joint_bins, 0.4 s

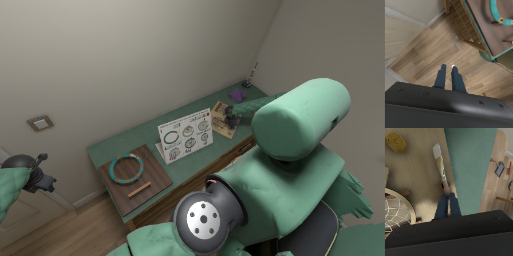R joints 61 75 -106 101 66 -72 101, 491 -639 31, -28 -29 -92, -85 -38 38, 8. L joints 95 87 -112 113 83 -73 -22, 584 593 286, 0 0 -100, -75 -66 0, 15. Torso joints 921. Base. Camera 62 371 1130, 43 -49 -76, -61 -78 16

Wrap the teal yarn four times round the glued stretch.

126 134 130 134 123 143 133 0 128 128 128 128 128 128 128 34 128 128 128 128
